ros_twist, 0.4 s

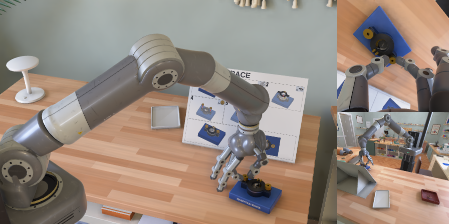R 642 -195 80, 0 0 -100, -85 53 0, 13, tips 0 -20 175, 30 95 176, 0 16 177, -30 95 177. Base. Camera -292 -787 1013, 60 59 -54, 69 -73 -3

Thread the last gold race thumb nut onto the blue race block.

twist: {linear: {x: 0.000, y: 0.001, z: -0.001}, angular: {x: 0.01, y: 0.01, z: -1.74}}
gripper: {position: 0.000}
thumb: {thumb_x: 0.000, thumb_y: 0.003, thumb_z: 0.000}
index: {index_x: 0.000, index_y: 0.000, index_z: 0.000}
middle: {middle_x: 0.000, middle_y: 0.000, middle_z: 0.000}
ring: {ring_x: 0.000, ring_y: 0.000, ring_z: 0.000}
cmd_vel: {linear: {x: 0.000, y: 0.000}, angular: {z: 0.000}}
